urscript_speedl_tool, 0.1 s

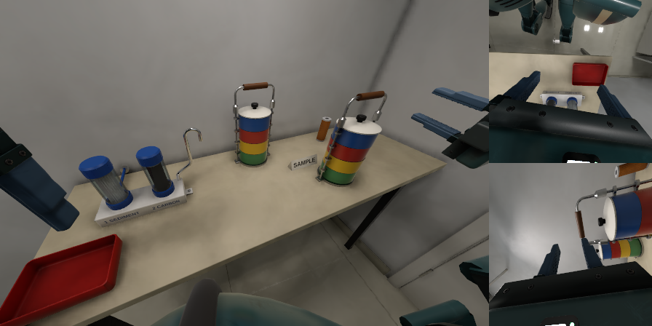R 370 108 324, -34 -14 93, -5 99 13, 42. L -236 136 82, 0 100 0, -98 0 -20, 110. Base. Camera 400, 0 61 79, 100 0 0

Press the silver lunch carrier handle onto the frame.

halt
